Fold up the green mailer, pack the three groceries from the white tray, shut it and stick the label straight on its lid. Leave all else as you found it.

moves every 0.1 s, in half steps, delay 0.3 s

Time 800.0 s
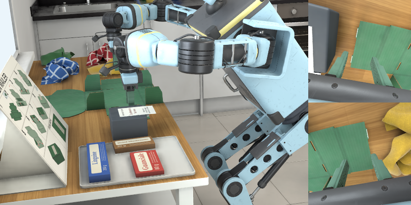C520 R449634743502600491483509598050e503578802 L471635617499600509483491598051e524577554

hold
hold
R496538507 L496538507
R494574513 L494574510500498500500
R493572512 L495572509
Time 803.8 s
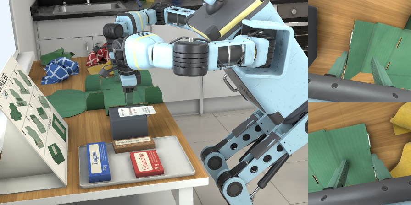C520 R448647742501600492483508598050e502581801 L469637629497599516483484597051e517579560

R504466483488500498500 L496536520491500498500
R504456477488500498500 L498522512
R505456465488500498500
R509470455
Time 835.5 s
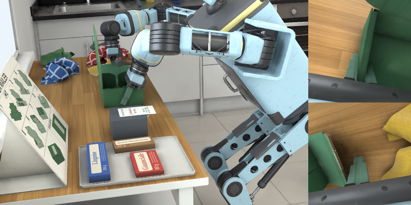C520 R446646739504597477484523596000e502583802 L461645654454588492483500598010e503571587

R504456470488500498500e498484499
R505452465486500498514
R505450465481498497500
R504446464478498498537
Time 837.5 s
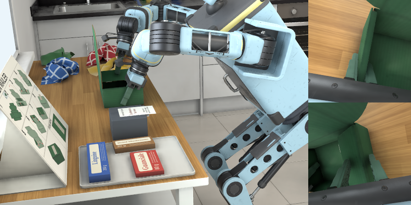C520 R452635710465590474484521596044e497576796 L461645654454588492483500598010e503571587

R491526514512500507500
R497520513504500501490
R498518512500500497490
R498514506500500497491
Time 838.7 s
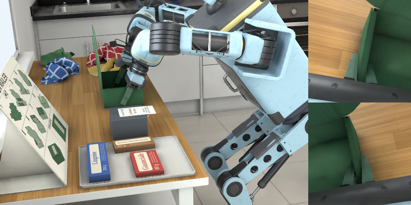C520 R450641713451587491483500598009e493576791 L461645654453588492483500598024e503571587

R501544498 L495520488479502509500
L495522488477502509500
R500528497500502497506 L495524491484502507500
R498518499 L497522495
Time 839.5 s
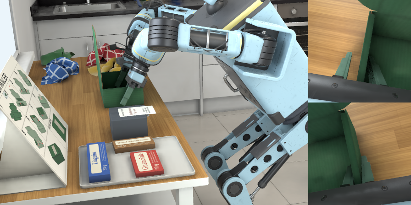C520 R450645713452588492483500599009e492578791 L461644652451585481483512598035e502569591

L497500500
hold
R498514499497500500524 L500492500501500498506
L504454501509500476500
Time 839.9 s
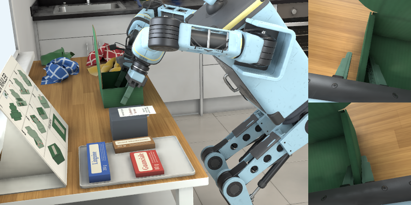C520 R450645713453588492483500599009e492577790 L461643652450585484483509598035e502568590

R497514500500502503500 L510410503519500453500
R495516503505502507500 L513394503521506447500
R492518506511500509500 L513398500519518453500
R492520509517500514500e484498479 L504418495513540472500e516486474
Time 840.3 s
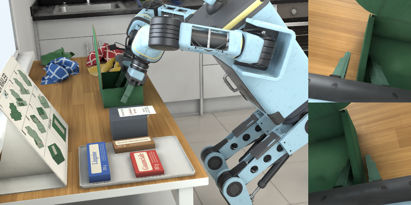C520 R451645713453588491483501598033e492578791 L462636653460591487483507598041e505565586

R489520509520500517500 L495436491509560492500e517490470
R492522506514502512500 L492442488509570502500e516498469
R495522503503502505500 L493444486507570504500e514502470
R501522496488502495500 L493444486507570504500e512502476
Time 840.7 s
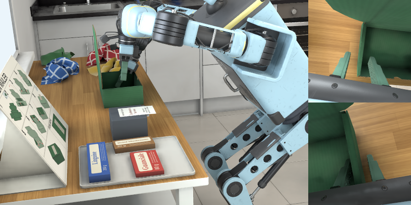C520 R449644714448585498482491598033e490576787 L464616652485599503505498600041e508561581

R505520491479504488475 L493444486507570504500e507502485
R504518493484504491500 L493446486507570504500e505506488
R498514499493502499500 L487448487506570505500e500506497
L468448486508570509500e495500509
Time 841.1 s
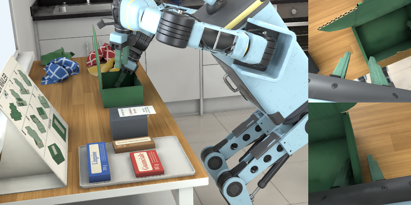C520 R450644713450587496482495598033e492576789 L462603649488598516554493584041e511562575

L448450490508568512500
L426454504510562516500
R497512500500500503497 L416464526509552518500
L435482565505530512500
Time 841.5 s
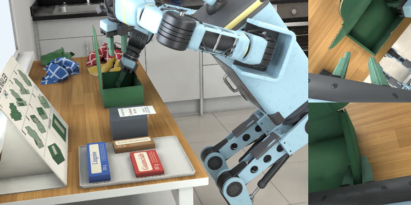C520 R450645713454588492483500599010e492577790 L458592646494596527588493546041e510562577

L463494594500510506460
L484502572e487488562
R497512500497502503500
hold
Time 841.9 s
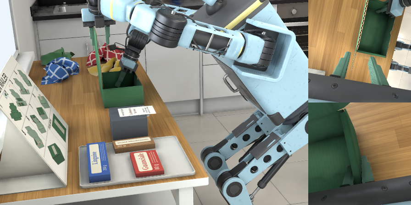C520 R450645713453588492483500598009e492577790 L443585658495594534599500517041e503562595

hold
hold
L496502499500500503500
L486504498497500526500
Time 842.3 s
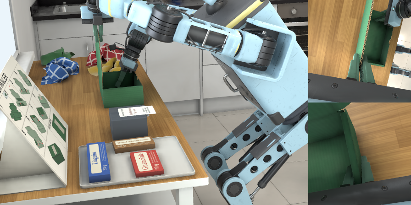C520 R450645713453588492483500599009e492577790 L443585661494594533598501517003e503561598

L474508497492500550500
L468514494489500566500
L467520493488500571500e523500436
L467526493488500571500
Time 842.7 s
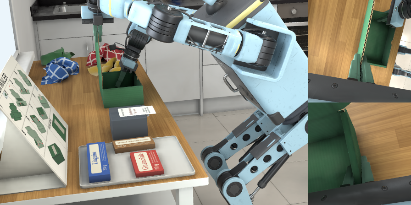C520 R450645713453588492483500599009e492577790 L440585661477592530597519517002e504560592

L470532493487500568500
L477534494487500565500
L481534495488500561500e505520475
L485532496489500556500e500524484
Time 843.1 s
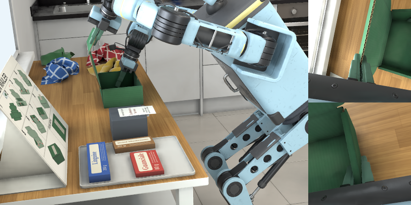C520 R450645713454588492483500599009e492577790 L434589660433571523574566513002e508561580

L488530495491500555500e493538489
L504516498e496524492
L523494501501500483500
L534480503508500450500e513462500
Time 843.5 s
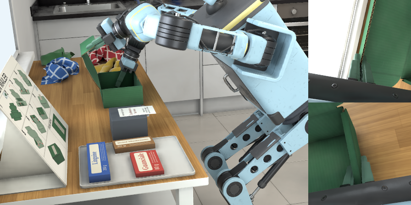C520 R450645713454588492483500599009e492577790 L432593660410539519541591507002e508567576

L536478504511500437500e503482505
L529484503509500445522e495500509
L516494500506500471500e496504505
L504502498502500491500e499502502
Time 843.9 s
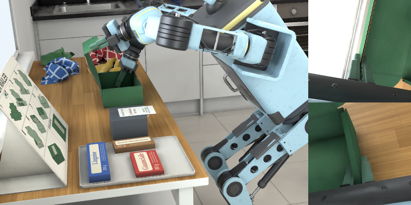C520 R450645713453588492483500599009e492577790 L438589661419556521558581510002e510563577

hold
L499498489
L505500463
L509500440
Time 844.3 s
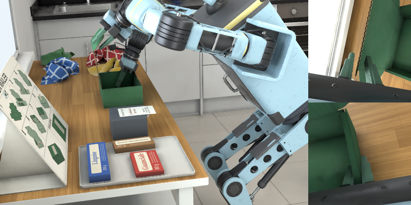C520 R450645713453588492483500599009e492577790 L441588661428565522569572512024e509563577

L511502434
L507502448
L502502473
hold
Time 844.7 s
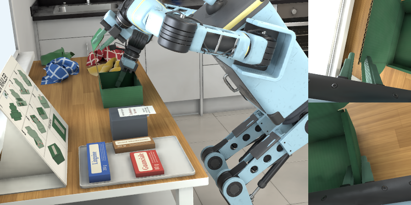C520 R450645713453588492483500599009e492577790 L442588652427565522568572512024e514565568

hold
R497510500499500502525 L522508456497496479540e522490477
R497504500 L546516408493492458500e540486458
R497494500 L558518387493490452500e547488453
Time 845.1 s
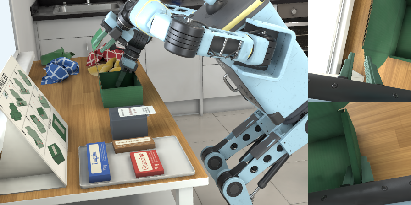C520 R450645713453588492483500599009e492577790 L443588647427565522568572512024e516566566

R497478503500500500512 L559520390493490450500
R500444506504502483500e504488501 L554520389491490448500
R506412508507502464510 L545520384491492448500
R510400513509500452500 L528524383492494462500e529510472
